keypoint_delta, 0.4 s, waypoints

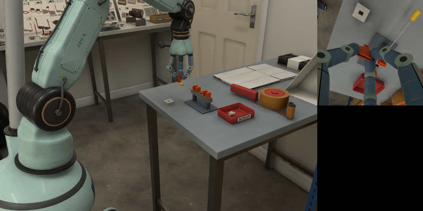R 76 393 1075, 0 100 0, 88 0 48, 15, tips 0 -27 146, 9 5 146, -9 5 147. Camera 522, -2 44 90, 100 4 0

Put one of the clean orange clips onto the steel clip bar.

R577504482513499507487499493t500505498i494496497m505497498
